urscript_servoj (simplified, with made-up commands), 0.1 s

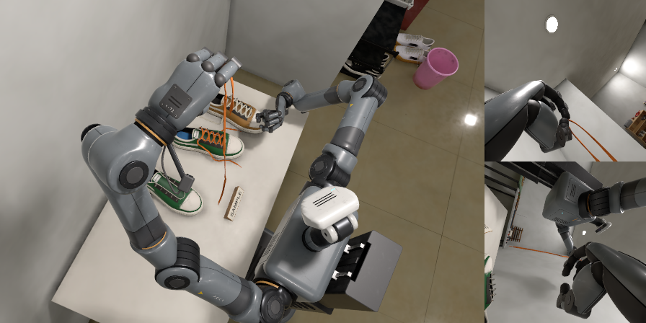R joints 38 107 -97 104 22 100 -33, 370 -339 224, 63 78 -7, -65 57 51, 4, tips 17 32 108, 25 60 109, 6 44 75, -13 40 67. L joints 121 36 -26 38 -36 68 139, 382 -39 943, -3 -91 -41, 22 40 -89, 0, tips 17 -40 108, 24 -51 110, 6 -45 64, -14 -43 56. Torso joints 658. Base. Camera 238 274 1452, 8 -35 -93, -86 -50 11
right: servoj([0.6617, 1.8595, -1.6965, 1.8104, 0.3780, 1.7427, -0.5684])
right: rq_move(245)
right: set_thumb([0.017, 0.032, 0.108])
right: set_index([0.025, 0.060, 0.109])
right: set_middle([0.006, 0.044, 0.075])
right: set_ring([-0.013, 0.040, 0.067])
left: servoj([2.1179, 0.6237, -0.4623, 0.6663, -0.6323, 1.1795, 2.4210])
left: rq_move(255)
left: set_thumb([0.017, -0.040, 0.108])
left: set_index([0.024, -0.051, 0.110])
left: set_middle([0.006, -0.045, 0.064])
left: set_ring([-0.014, -0.043, 0.056])
set_torso([0.658])
set_base([0.000, 0.000, 0.0000])

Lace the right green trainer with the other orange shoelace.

right: servoj([0.6616, 1.8604, -1.6965, 1.8109, 0.3777, 1.7429, -0.5683])
right: set_index([0.025, 0.061, 0.109])
right: set_ring([-0.013, 0.041, 0.066])
left: servoj([2.0975, 0.5517, -0.4704, 0.6448, -0.6345, 1.1039, 2.3572])
left: set_thumb([0.018, -0.047, 0.105])
left: set_index([0.023, -0.043, 0.105])
left: set_middle([0.006, -0.045, 0.063])
left: set_ring([-0.013, -0.043, 0.056])
set_base([0.000, 0.000, 0.0001])
